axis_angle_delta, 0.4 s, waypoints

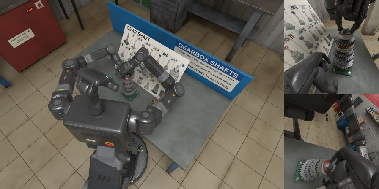R 386 -37 999, 16 9 -98, -49 87 0, 14, tips 14 26 124, 15 67 125, 7 44 74, -10 40 66, -22 39 59. L 463 21 876, -51 0 -86, 1 100 0, 39, tips 16 -10 115, 15 -84 116, 6 -44 74, -10 -40 66, -22 -39 60. Base. Camera -265 -270 1924, 50 10 -86, 18 -98 -1

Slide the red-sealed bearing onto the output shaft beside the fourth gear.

right position: -0.1 -0.1 -1.7; rotation: -0.81 0.55 0.20 0.5; gripper: 1.5; thumb: 0.2 0.0 0.0; index: 0.0 0.2 0.0; middle: 0.0 0.0 0.0; ring: 0.0 0.1 0.0; little: 0.0 0.0 0.1
left position: 0.0 0.0 0.1; rotation: 0.77 -0.64 -0.02 0.1; gripper: 3.9; thumb: 0.0 0.0 0.0; index: 0.0 0.0 0.0; middle: -0.1 0.1 0.0; ring: 0.0 0.0 0.0; little: 0.0 0.0 0.0
base: 0.0 0.0 0.0
